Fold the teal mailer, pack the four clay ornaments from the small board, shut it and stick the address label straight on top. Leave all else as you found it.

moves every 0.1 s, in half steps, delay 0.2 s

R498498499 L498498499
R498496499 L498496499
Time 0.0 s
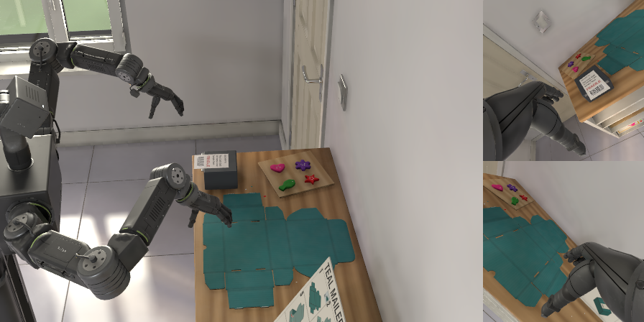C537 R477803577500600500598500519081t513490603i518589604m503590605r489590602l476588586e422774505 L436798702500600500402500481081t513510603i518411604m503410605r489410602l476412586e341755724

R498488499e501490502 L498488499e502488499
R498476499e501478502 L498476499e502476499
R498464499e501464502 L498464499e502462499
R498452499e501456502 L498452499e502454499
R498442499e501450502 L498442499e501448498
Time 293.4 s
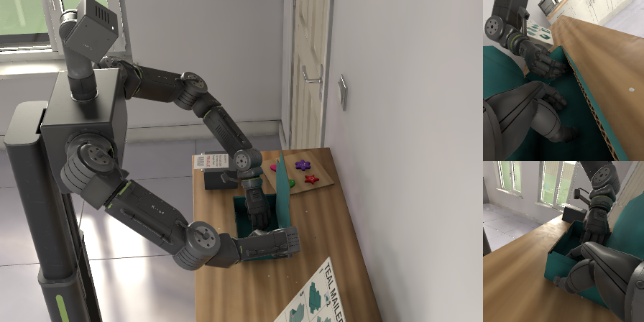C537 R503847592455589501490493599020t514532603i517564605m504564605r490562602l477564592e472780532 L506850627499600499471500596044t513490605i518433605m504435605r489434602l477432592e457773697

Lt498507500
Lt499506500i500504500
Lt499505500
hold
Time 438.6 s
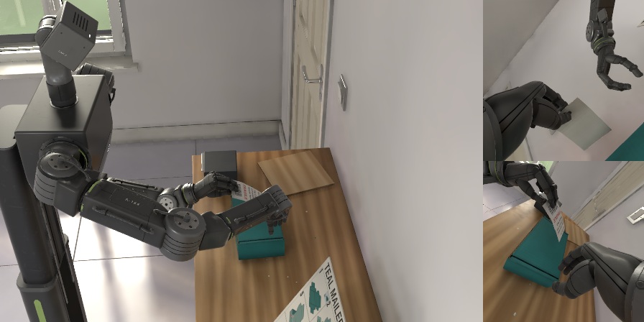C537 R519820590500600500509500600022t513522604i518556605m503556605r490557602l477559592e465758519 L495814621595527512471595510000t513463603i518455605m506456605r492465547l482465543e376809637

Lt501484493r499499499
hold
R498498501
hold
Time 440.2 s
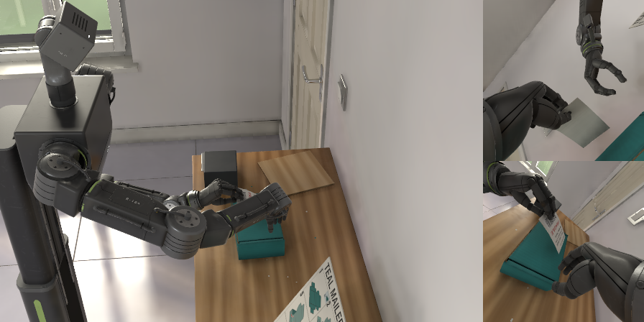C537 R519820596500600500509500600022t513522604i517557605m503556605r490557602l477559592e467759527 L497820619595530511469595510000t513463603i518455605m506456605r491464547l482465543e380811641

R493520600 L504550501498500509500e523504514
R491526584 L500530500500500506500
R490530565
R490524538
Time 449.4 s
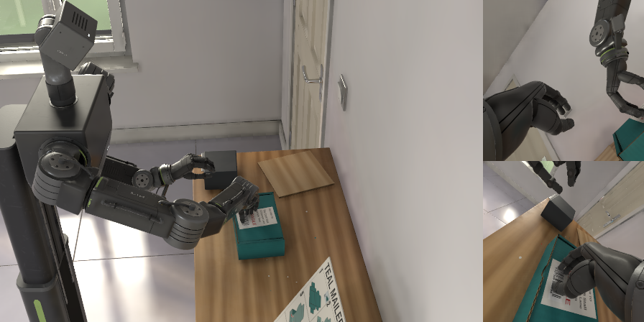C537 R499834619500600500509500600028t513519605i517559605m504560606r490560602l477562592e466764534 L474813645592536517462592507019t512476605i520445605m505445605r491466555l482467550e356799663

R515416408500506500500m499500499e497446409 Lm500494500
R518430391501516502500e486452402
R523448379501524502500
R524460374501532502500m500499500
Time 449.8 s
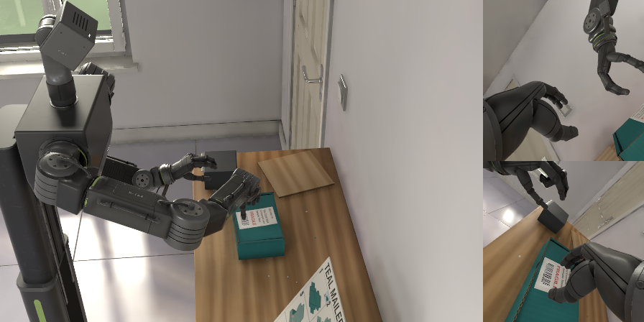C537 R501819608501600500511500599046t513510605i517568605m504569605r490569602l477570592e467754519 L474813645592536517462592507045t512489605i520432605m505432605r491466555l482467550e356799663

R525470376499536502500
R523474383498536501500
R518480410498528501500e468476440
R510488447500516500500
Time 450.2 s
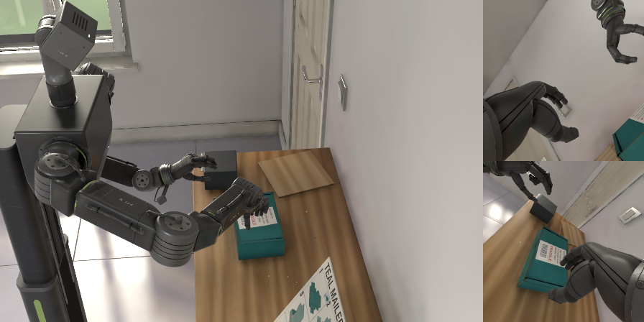C537 R505813589500600501527499596046t513510605i517568605m503569605r490569602l477570592e462750506 L474813645592536517462592507046t512490605i520432605m505432605r491466555l482467550e356799663

hold
hold
hold
hold
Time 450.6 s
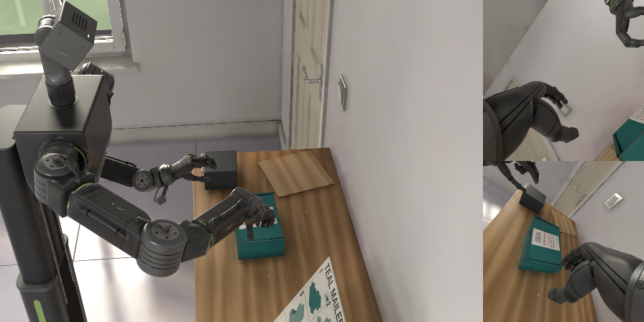C537 R508811577500600501539499592046t513510605i517568605m503568605r490569602l477570592e458747498 L474813645592536517462592507046t512490605i520432605m505432605r491466555l482467550e356799663

R507508531500490500500
R516518564500480500500
R528530596500470500500
R532534611500464500500 L499500502
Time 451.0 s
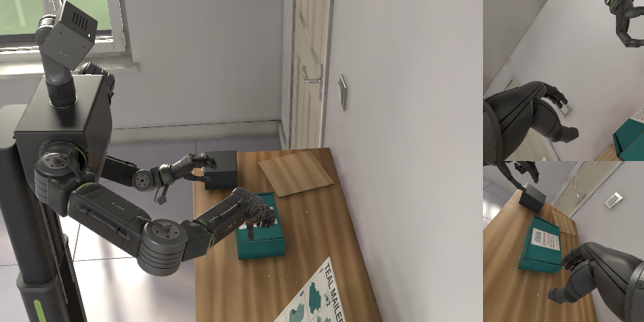C537 R509811580500600500537500593046t513510605i517568605m503568605r490569602l477570592e460749502 L474813645592536517462592508046t512490605i520432605m505432605r491466555l482467550e356799663

R534536617499462498500
R534534619499462498500
R534536617499464498500
R530538612501466498500
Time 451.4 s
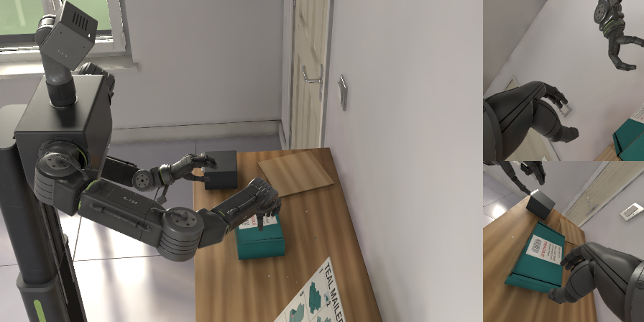C537 R515818599499600500516500599046t513510605i517568605m503568605r490569602l477570592e467757524 L474813645592536517462592507046t512490605i520432605m505432605r491466555l482467550e356799663

R519540588501474498500
R509542560
R505542538499494498500
R504542528499496496500
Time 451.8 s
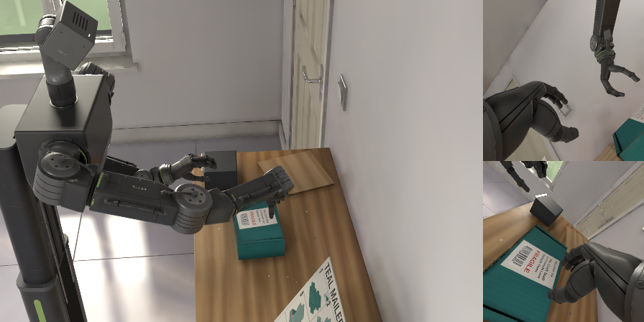C537 R520825617499600500497500600046t513510605i517568605m503568605r490569602l477570592e467762552 L474813645592536517462592507046t512490605i520432605m505432605r491466555l482467550e356799663

R497532520499498498500e465496616
R493520510e475494574
Re490498530
hold
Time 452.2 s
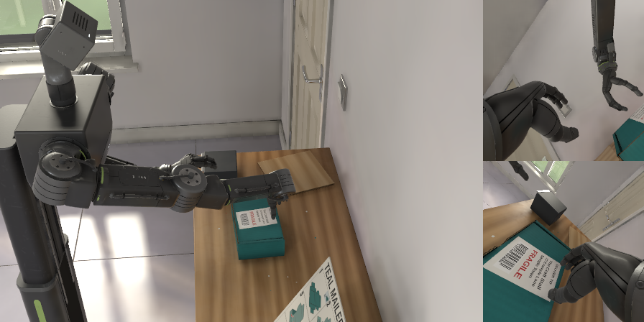C537 R520831622499600500495500600046t513510605i517568605m503568605r490569602l477570592e461762570 L474813645592536517462592507046t512490605i520432605m505432605r491466555l482467550e356799663

hold
hold
hold
hold
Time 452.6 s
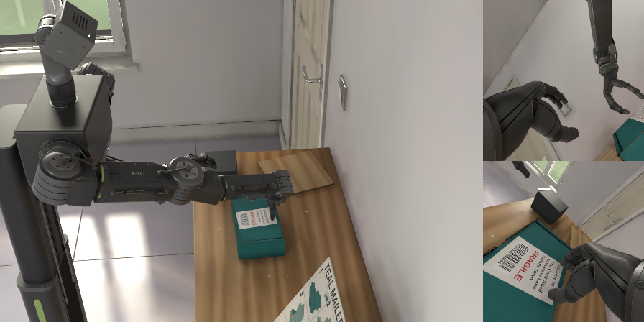C537 R520832622500600500495500600046t513510605i517568605m503568605r490569602l477570592e461762571 L474813645592536517462592507046t512490605i520432605m505432605r491466555l482467550e356799663

hold
R503498497501500489500e518516432
R501500498503502480500
R494506495504502476500
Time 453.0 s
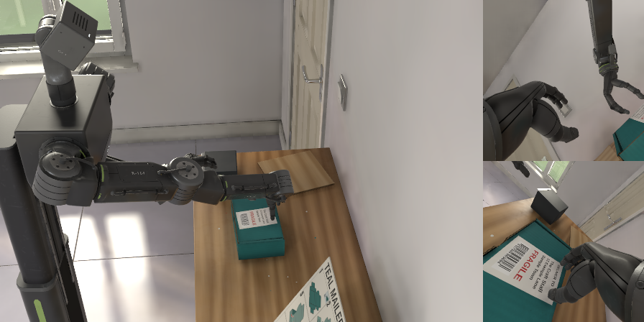C537 R520832622500600500495500600046t513510605i517568605m503568605r490569602l477570592e462763569 L474813645592536517462592507046t512490605i520432605m505432605r491466555l482467550e356799663

R490516495507502479500
R493522498506500484500
hold
Rt500501500
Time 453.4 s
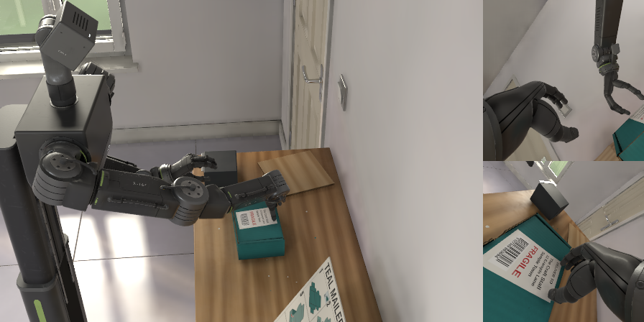C537 R521834622513599502496499600046t513510605i517568605m503568605r490569602l477570592e464767553 L474813645592536517462592507046t512490605i520432605m505432605r491466555l482467550e356799663

R498508499
hold
Rt500503500
R499500496i501501500
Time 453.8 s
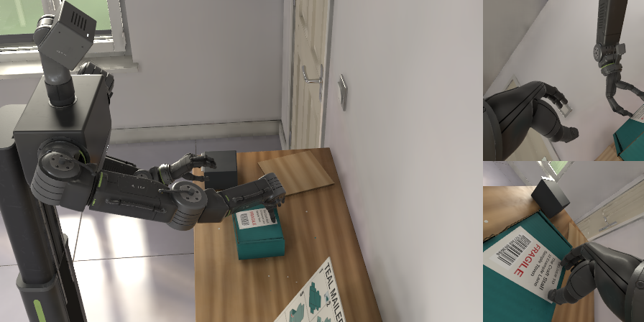C537 R521834622516599502496499600047t513508604i517568605m503568605r490569602l477570592e464767553 L474813645592536517462592507046t512490605i520432605m505432605r491466555l482467550e356799663

R496474493t500504500
R493446481
R481422456t500501500
R470416425501504502500t500499500e518450374
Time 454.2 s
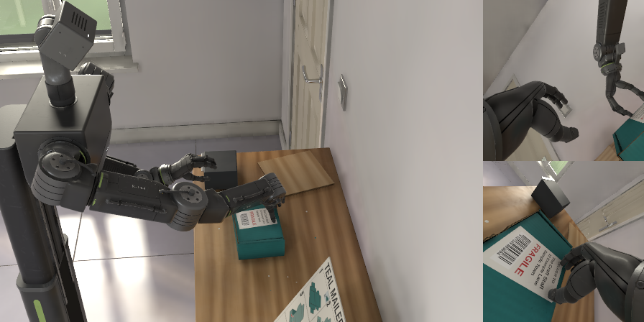C537 R521832622516599502496499600045t513511604i518569605m503568605r490569602l477570592e466766549 L474813645592536517462592507046t512490605i520432605m505432605r491466555l482467550e356799663

R464426402501512504500e506450361
R463440394501522510500e493454369
R467456391502530514500e481460376
R470464394503536516500e474462387
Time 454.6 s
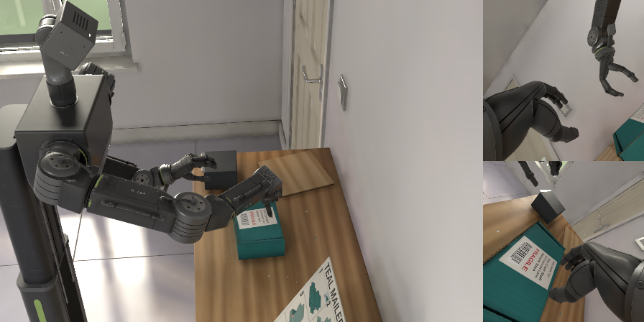C537 R516819609516599502500498600045t513511604i518569605m503568605r490569602l477570592e467757526 L474813645592536517462592507046t512490605i520432605m505432605r491466555l482467550e356799663

R471468394501538516500
R472470396501540516500
R474472401501538516500
R478476415502532514500
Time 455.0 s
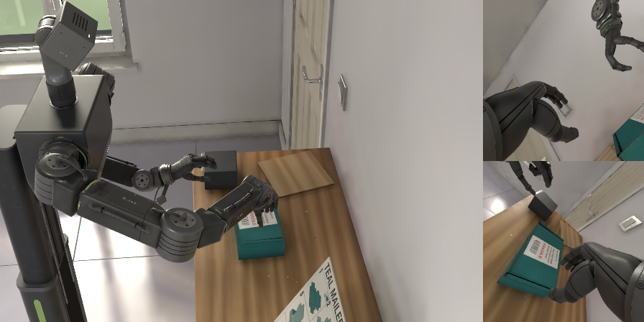C537 R511813591508600500521498598045t513511604i518569605m503568605r490569602l477570592e462751507 L474813645592536517462592507046t512490605i520432605m505432605r491466555l482467550e356799663

R485484446500520508500
R493492475499510504500
L499500502
hold
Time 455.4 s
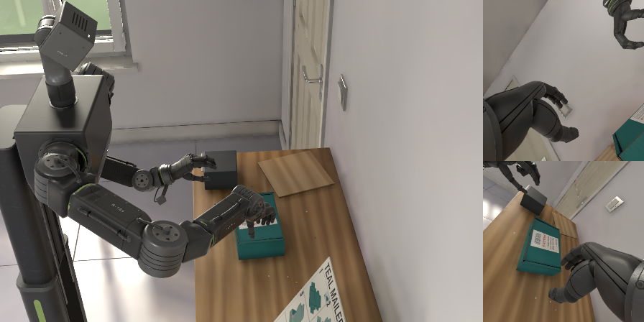C537 R508809578501600501538499592045t513511604i518569605m503568605r490569602l477570592e457748497 L474813645592536517462592508046t512490605i520432605m505432605r491466555l482467550e356799663

hold
hold
hold
hold
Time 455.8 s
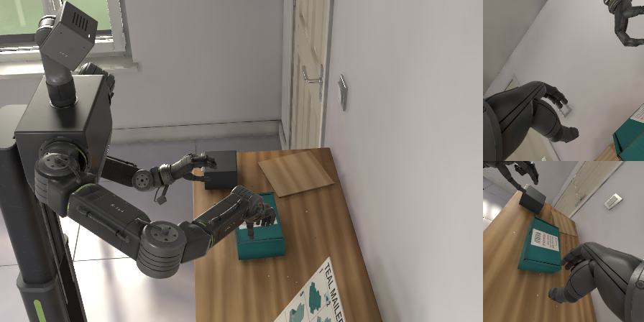C537 R508810578500600500539500592045t513511604i518569605m503568605r490569602l477570592e457748498 L474813645592536517462592507046t512490605i520432605m505432605r491466555l482467550e356799663

hold
hold
hold
hold
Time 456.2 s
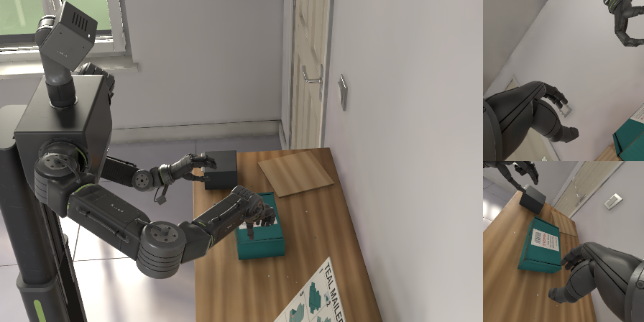C537 R508810577500600500539500592045t513511604i518569605m503568605r490569602l477570592e457748498 L474813645592536517462592507046t512490605i520432605m505432605r491466555l482467550e356799663

hold
hold
hold
hold
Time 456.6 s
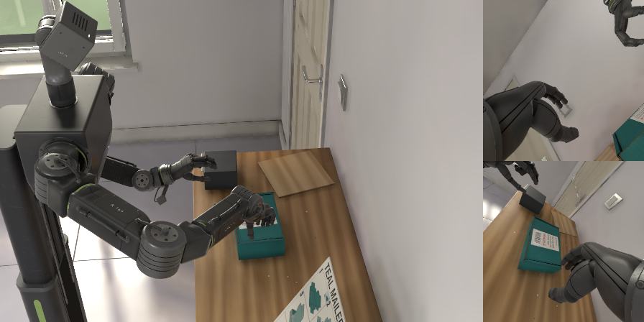C537 R508810577500600500539500592045t513511604i518569605m503568605r490569602l477570592e457748498 L474813645592536517462592507046t512490605i520432605m505432605r491466555l482467550e356799663

done
